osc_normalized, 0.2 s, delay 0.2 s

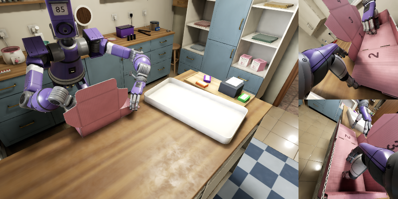R 589 -106 17, 0 0 -100, 28 96 0, 40, tips 15 19 124, 21 74 125, 4 74 125, -13 75 122. L 649 153 40, 17 -21 -96, -60 75 -27, 96, tips 15 12 123, 21 -105 124, 4 -106 126, -13 -107 122. Base. Camera 1333 -301 685, -62 51 -60, 62 78 3

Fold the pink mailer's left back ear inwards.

[-0.003, -0.003, -0.002, -0.002, -0.008, 0.014, 0.17, -0.004, 0.008, 0.006, -0.006, 0.010, 0.004, 0.000, 0.000, 0.000, 0.000, 0.000, 0.000, -0.080, -0.012, 0.003, -0.003, 0.001, -0.200, -1.00, 0.000, 0.000, 0.000, 0.000, 0.000, 0.000, 0.000, 0.000, 0.000, 0.000, 0.000, 0.000, 0.000, 0.000, 0.000]
